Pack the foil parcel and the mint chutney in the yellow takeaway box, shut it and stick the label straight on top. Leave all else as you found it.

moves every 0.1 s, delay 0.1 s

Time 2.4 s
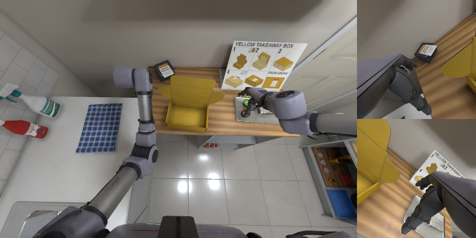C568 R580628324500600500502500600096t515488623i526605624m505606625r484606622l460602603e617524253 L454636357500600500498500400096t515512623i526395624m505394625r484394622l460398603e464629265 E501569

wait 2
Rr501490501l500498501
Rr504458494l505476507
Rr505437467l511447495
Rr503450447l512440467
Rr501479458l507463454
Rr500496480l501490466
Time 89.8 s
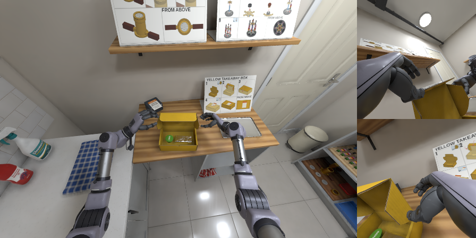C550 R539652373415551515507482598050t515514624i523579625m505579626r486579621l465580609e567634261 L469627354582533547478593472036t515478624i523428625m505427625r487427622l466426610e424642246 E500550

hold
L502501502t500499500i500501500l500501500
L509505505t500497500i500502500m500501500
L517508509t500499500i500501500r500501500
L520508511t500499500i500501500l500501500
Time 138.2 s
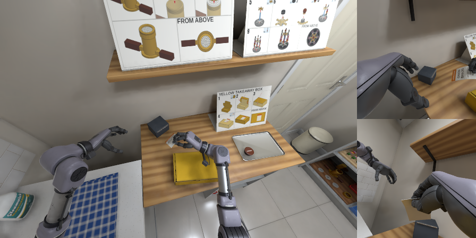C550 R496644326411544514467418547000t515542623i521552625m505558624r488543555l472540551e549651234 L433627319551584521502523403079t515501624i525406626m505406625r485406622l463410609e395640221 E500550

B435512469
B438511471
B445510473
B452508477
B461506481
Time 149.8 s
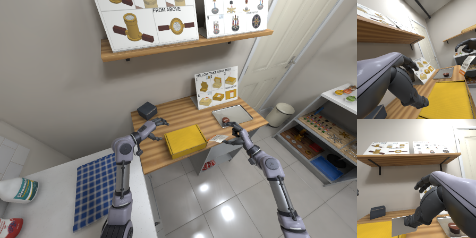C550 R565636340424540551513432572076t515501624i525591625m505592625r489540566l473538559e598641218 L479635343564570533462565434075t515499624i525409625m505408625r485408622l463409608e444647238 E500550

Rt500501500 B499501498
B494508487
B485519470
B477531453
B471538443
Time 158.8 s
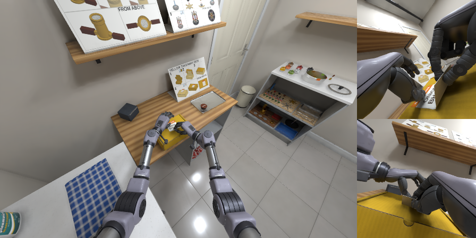C550 R497667364428561534468428561000t516541623i521552625m505552624r488543556l472540551e547638256 L488666382534564569472577443043t516480624i523423625m505422625r486421622l465421610e458637257 E500550

Lt499508501
Lt499510501
Lt499512502
Rt501507498i500496499m500497499 Lt498513502
Rt500501500i500499500m500499500 Lt498515501
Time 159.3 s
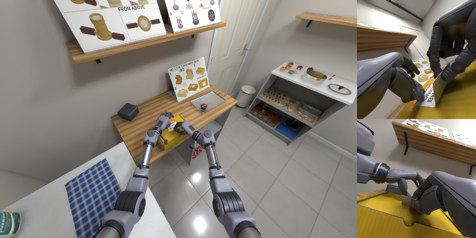C550 R497667364428561534468428561000t516541623i521552625m505551624r488543556l472540551e547638256 L488666382534564569472577443040t516477623i523423625m505422625r486421622l465421610e457637257 E500550

Rt500499500i500501500m500501500 Lt498516501
Lt498517501
Rt500499500i500501500m500501500 Lt497518501
Rt500499500i500502500m500502500 Lt497519500
Rt500496500i500504500m500504500 Lt497519500
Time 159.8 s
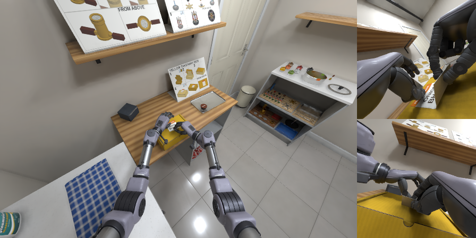C550 R496664366428561533467428561000t516539624i521553625m505552625r488543556l472540551e548635259 L487663384533564570473577442042t516479624i523423625m505422625r486421622l465421610e458634258 E500550

Rt500489500i501509500m500510500r500498504l500498503 Lt497520500
Rt499486500i501509500m500510500r500497506l501498505 Lt497520500
Rt499487500i501507500r500497506l501498506 Lt497521500
Rt499491500r500499506l500499505 Lt497522500
Rm500502500 Lt497522499
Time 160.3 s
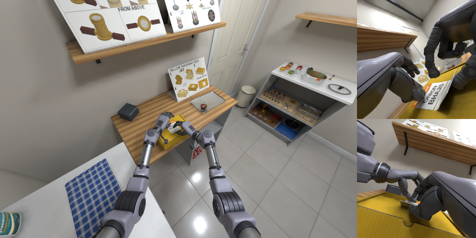C550 R496664366428561533467428561023t515525624i522563625m505563625r489540561l473538556e548635259 L487663385533563570473577442043t516480624i523423625m505422625r486421622l465421610e458634258 E500550

Rm500501501r500500503l500500502 Lt497523499
Rt499500501 Lt496523499
R502500498t499501501 Lt497522499
R503500495t499503501
R505500492t499503500 Lt497521499
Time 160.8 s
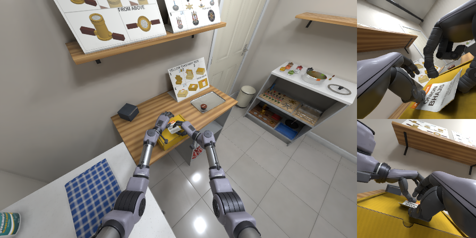C550 R496664366428561533467428561028t515522624i522565625m505565626r489540566l473538559e548635259 L487663385533563570473577443045t515482624i523423625m505422625r486421622l465421610e458634259 E500550

R506500491t500503500
R507499491t502503500 Lt496519499
R507498491 Lt495518499
R507499491t503502499 L500510496500500501500t495516499
Lt495515499
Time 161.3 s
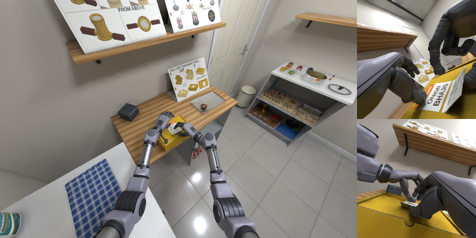C550 R498664363428561533467428561023t513526625i522565625m505565626r489540566l473538559e548639255 L487662385533564570473577442047t516484624i523423625m505422625r486421622l465421610e459634258 E500550

Lt495515499
Rt503501500 Lt495515499
Rt503501500 Lt496514499
Lt496513499
hold
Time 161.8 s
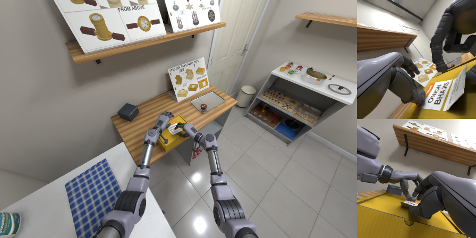C550 R499664362428561533467428561022t514528625i522565625m505565626r489540566l473538559e549640253 L487663385533564569473577442045t515482622i523423625m505422625r486421622l465421610e459634258 E500550

Rt500500499 L500507497t497513500
Rt499501500
hold
hold
Lt498513500
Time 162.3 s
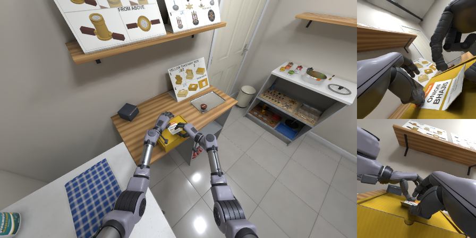C550 R498665364428561534468428561021t515529624i522565625m505565626r489540566l473538559e546642255 L486665387534564569472577442044t515482621i523423625m505422625r486421622l465421610e456636262 E500550

hold
hold
Lt499512501
hold
hold
